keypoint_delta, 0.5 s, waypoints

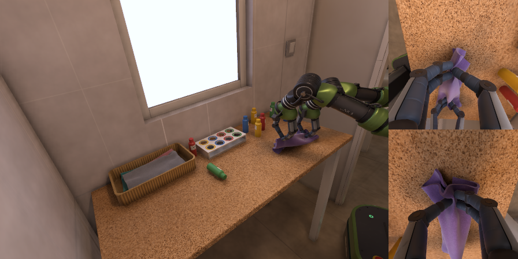R 470 493 784, 1 100 -1, 53 -1 -85, 3, tips 0 -9 143, 12 10 145, -12 12 145. L 324 437 696, 0 100 0, -53 0 85, 0, tips 0 6 142, 12 -9 145, -12 -8 145. Base. Camera 517, -6 45 89, 99 13 0

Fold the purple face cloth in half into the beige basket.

R501494499500500498496500506t500515492i500489496m500487494 L500500499500501503500501503t500492496i500508497m500508496 B500500500
